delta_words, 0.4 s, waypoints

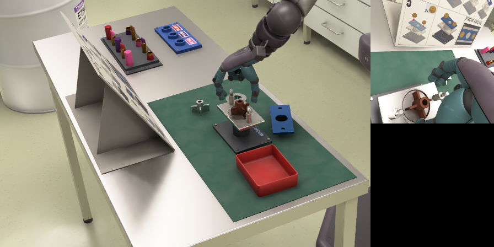R 52 785 1301, 0 100 0, -92 0 39, 64, tips 15 7 124, 24 86 125, 7 87 125, -10 40 66, -22 39 59. Base. Camera 903, -5 55 83, 100 10 0

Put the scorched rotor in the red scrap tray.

R down 9 away 1 tipaway 0 close 6t500505500i500495500m500495500r500500500l500500499 B500500500
